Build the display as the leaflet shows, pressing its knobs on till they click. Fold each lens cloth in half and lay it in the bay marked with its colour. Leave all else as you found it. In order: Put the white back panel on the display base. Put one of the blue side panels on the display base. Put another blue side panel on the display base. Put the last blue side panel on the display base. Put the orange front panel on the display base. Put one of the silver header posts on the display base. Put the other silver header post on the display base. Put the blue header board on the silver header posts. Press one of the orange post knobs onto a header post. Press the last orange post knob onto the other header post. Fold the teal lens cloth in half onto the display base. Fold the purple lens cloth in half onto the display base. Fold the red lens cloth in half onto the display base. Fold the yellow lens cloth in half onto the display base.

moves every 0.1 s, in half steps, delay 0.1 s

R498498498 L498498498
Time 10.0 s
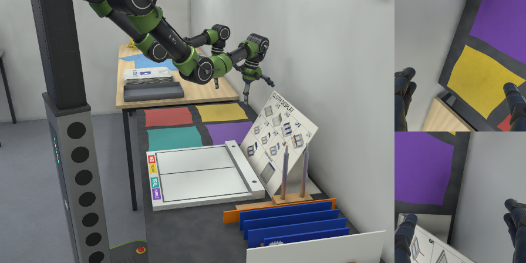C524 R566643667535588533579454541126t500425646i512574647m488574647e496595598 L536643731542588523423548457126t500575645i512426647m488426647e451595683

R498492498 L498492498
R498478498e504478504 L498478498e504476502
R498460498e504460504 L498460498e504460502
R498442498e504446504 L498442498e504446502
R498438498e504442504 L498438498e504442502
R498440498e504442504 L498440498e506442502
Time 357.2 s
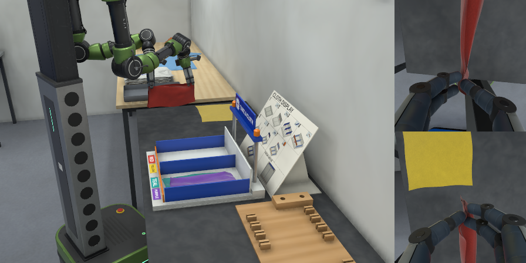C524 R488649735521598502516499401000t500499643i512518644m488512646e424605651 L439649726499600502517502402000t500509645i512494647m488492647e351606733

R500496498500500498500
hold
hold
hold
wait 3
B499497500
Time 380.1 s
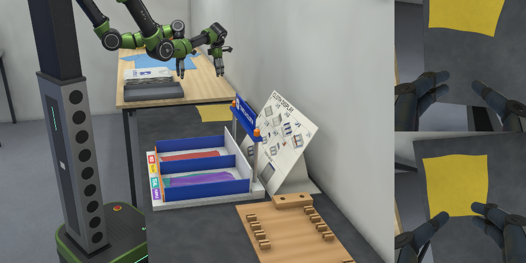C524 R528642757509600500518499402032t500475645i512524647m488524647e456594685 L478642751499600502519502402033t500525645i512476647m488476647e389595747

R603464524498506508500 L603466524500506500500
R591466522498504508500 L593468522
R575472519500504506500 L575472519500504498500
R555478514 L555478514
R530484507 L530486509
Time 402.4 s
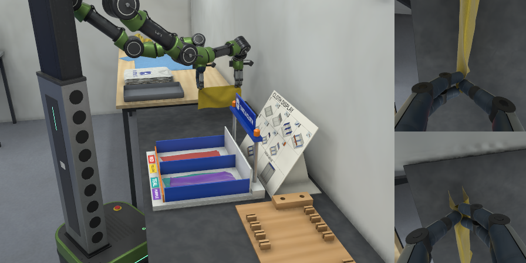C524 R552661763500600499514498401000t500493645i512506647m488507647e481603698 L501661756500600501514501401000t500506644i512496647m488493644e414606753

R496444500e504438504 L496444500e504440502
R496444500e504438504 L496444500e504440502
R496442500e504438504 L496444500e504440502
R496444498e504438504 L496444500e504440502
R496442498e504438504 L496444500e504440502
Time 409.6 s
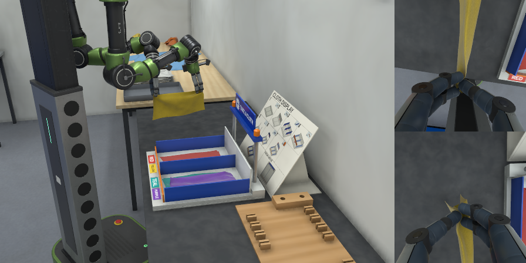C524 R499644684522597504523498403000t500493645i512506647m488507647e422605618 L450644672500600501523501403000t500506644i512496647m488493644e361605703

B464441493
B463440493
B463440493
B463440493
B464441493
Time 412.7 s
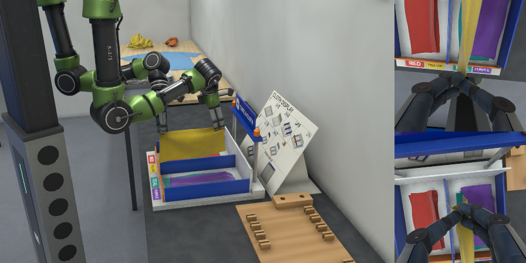C524 R516644579523597502516499401000t500493645i512506647m488507647e434605515 L466644570500600502517502401000t500506644i512496647m488493644e380605605

R524524491502500492500 L526524493
R530532489502500492500 L530532493
R530536489502500492500 L528536493
R522542493502500492500 L520542497
R510546502 L510546502500500500500
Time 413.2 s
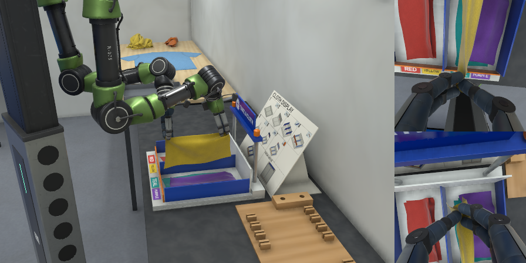C524 R522649577527596503516499401000t500493645i512506647m488507647e435605516 L471649569500600502517502401000t500506644i512496647m488493644e385605604

R501544512 L501544514
R493538526 L495538526
R492528536 L492528536
R490520544 L490520544
R488514549 L488516549
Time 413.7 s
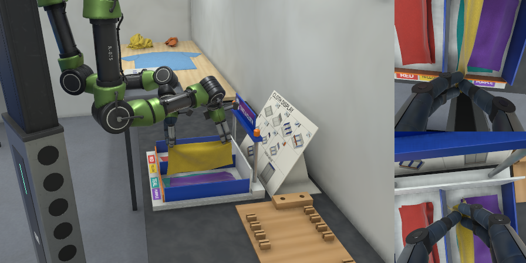C524 R523658580529596503516499401000t500493645i512506647m488507647e435605516 L473658572500600502517502401000t500506644i512496647m488493644e385605604

R488512551 L488514551
R488510551 L490512550
R488512551 L488512549
R488512549 L488512549502500500500
R490514548 L488514549
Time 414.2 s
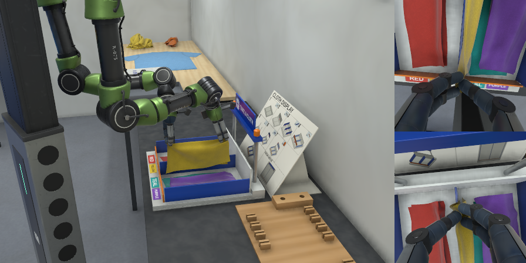C524 R521661591529596503516498401000t500493645i512506647m488507647e439605518 L471661583500600501517501401000t500506644i512496647m488493644e382605606

R490516544 L490516544
R492518538 L492518540
R491518534 L491520534
R491520532 L491522532
R491522532 L491524532
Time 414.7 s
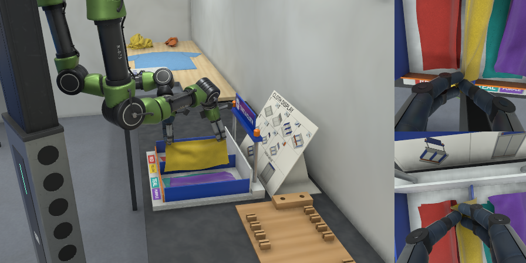C524 R519665600529596503516498401000t500493645i512506647m488507647e443605521 L469665592500600502517502401000t500506644i512496647m488493644e380605606

R493524530 L491524530
R493524530 L493524530
R493526528 L493526530
R493524528 L493526528
R493522528 L493524526
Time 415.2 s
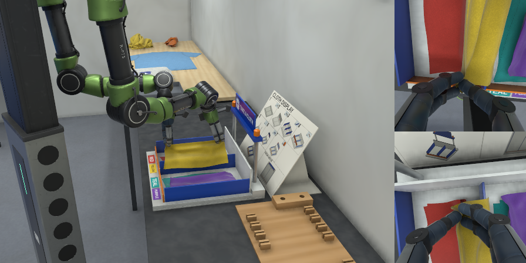C524 R518670606529596503516498401000t500493645i512506647m488507647e446605525 L468670599500600502517502401000t500506644i512496647m488493644e379605607

R493522524 L493522524
R493522522 L493522524
R493520522 L495520522
R495520522 L495522522
R495520522 L495520522
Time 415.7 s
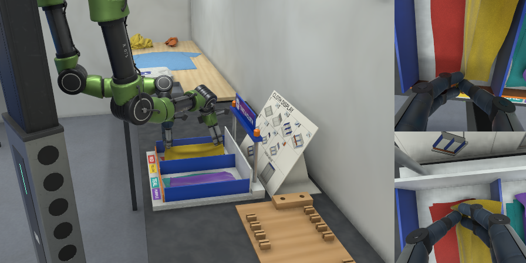C524 R517675612529596503516498401000t500493645i512506647m488507647e448605528 L467675604500600502517502401000t500506644i512496647m488493644e380605607

R495520522 L495520522
R495518520 L495520520
R495518518 L495518518
R495514514 L495514514
R497510512 L496510510
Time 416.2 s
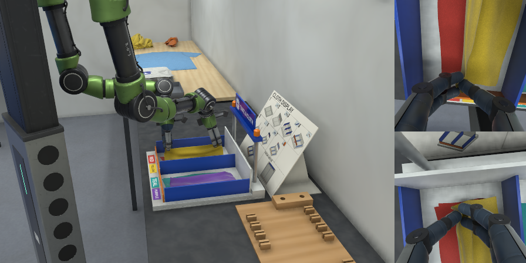C524 R516679616529596503516498401000t500493645i512506647m488507647e450604532 L466680609500600502517502401000t500506644i512496647m488493644e381605608

R496506506
hold
L498500500
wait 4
L500500498
hold
hold
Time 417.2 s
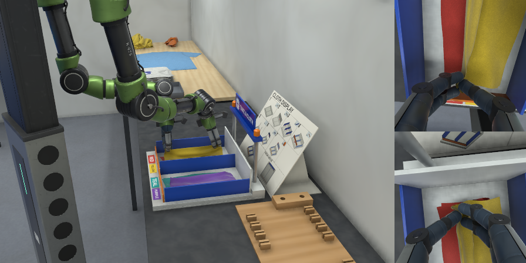C524 R516681618529596504516499401000t500493645i512506647m488507647e451604533 L466681610500600502517502401000t500506644i512496647m488493644e381605608

hold
R498502502 L498502502
R498504504 L498504504
R496508506 L496508506
R496512508 L496512508498500500500
R497516512 L494516508
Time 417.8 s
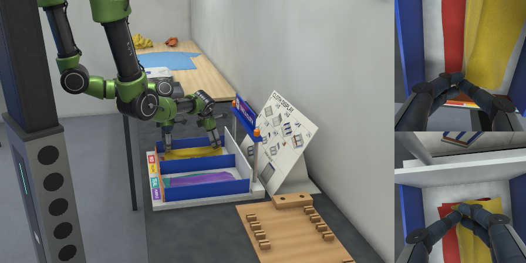C524 R516682619529596503516499401000t500493645i512506647m488507647e452604534 L466682611500600502517502401000t500506644i512496647m488493644e381605608

R497518512500498500500 L494518508
R496518510 L494518508
R496518508 L496518508
R498516506500500500500 L496518506
R498516506 L498516506
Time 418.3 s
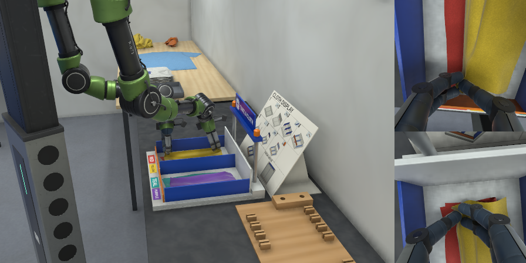C524 R515686621529596503517498401000t500493645i512506647m488507647e453603536 L465686613500600501517501401000t500506644i512496647m488493644e382605609

R498512504 L498512504
R498508504 L498508504
R498504502
L498502500
hold
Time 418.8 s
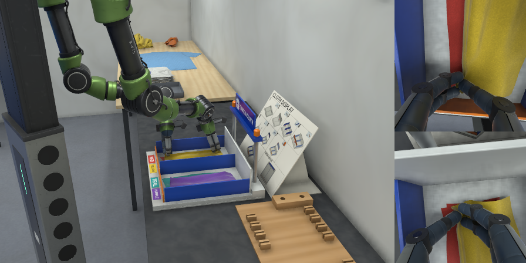C524 R515688622529596503517498401000t500493645i512506647m488507647e454602538 L465688614500600501517501401000t500506644i512496647m488493644e383605609

L498500498
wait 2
Rt500510495i500490495m500492496 Lt500492496i500510496m500501500
Rt500500498i500500498m500501498 Lt500501499i500499498m500495501
Rt500489500i500511499m500510500 Lt500512501i500488500m500489503
Rt500485501i500515500m500513501 Lt500515502i500484500m500487503
Rt500485501i500515500m500513501 Lt500515502i500484500
Rt500492501i500508501 Lt500508501i500491500
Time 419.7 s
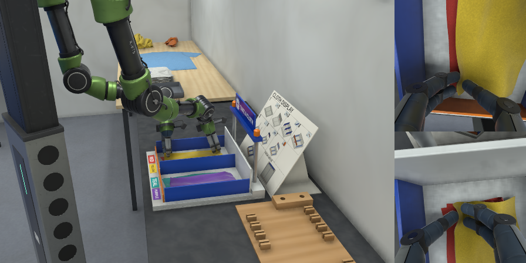C524 R515689622529596503517498401010t500486645i512512646m488514646e454602538 L465688614500600501517501401011t500515645i512488646m488485646e383605609

Ri500503500m500503500 Lt500503500
hold
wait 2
R496486496 L498486498
R494474494 L496474496
R494466492t500501500 L494464492
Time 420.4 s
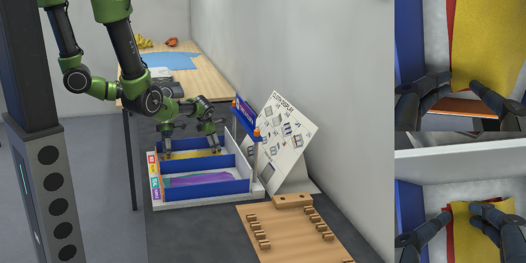C524 R515688622529596503517498401025t500478646i512520646m488521647e454602538 L465688614500600501517501401025t500522646i512479646m488480647e383605609

R493464488 L492460492
R489468478500502502500 L490460490
R487476467498502504500 L489460488502498500500
R484484455498500506500 L487456481
R482492445498500506500 L483452473
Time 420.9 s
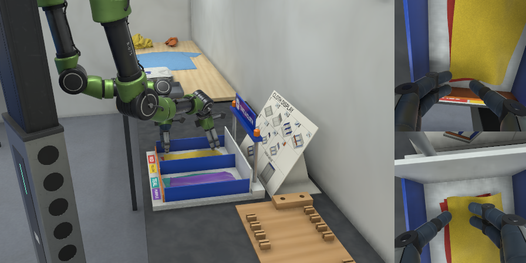C524 R514682619528596503517498401025t500479646i512520646m488521647e451604533 L464680612500600502517502401025t500522646i512479646m488480647e379605608

R481496439498500506500 L479446467500500500500
R481500437498500506500 L476444463
R482500443498500506500 L474442461
R486500451500500506500 L476440459
R490498464 L476440459
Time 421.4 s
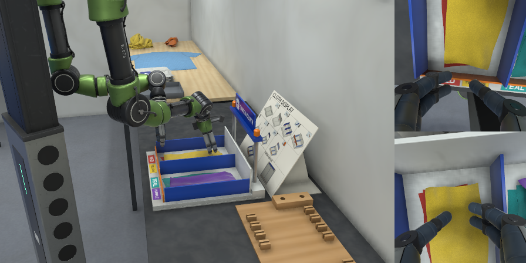C524 R510681607524597502517498401025t500479646i512520646m488521647e445605525 L460669606500600502518502402025t500522646i512479646m488480647e372605606

R495500478 L476444463
R497498488 L483460473
R500500492
R500498492
hold
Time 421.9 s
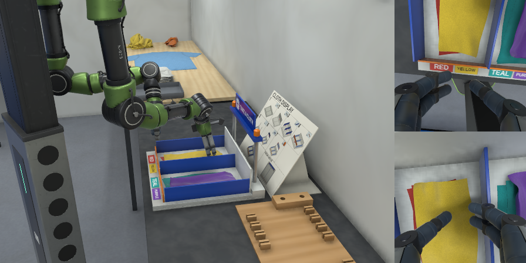C524 R509681602522598502517499401025t500479646i512520646m488521647e443605522 L456660599500600502518502402025t500522646i512479646m488480647e367605606

R500498494
R500500494
R500500492
R498500492
hold
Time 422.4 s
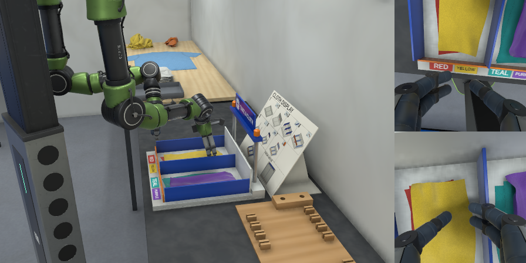C524 R509681601522598502517499401025t500479646i512520646m488521647e442605521 L456659599500600502518502402025t500522646i512479646m488480647e367605606

hold
hold
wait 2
R500498502
R498496504
R498496506
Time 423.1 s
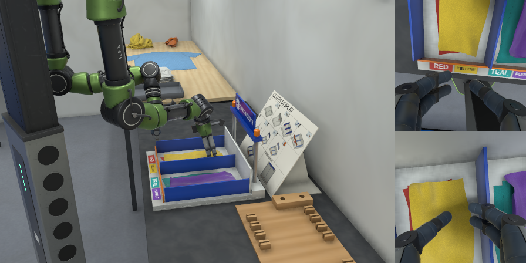C524 R509681600522598502517499401025t500479646i512520646m488521647e442605521 L456659599500600502518502402025t500522646i512479646m488480647e367605606

R496492508498500498500
R496488510
R496478510
R496454506500500500500
R494428500
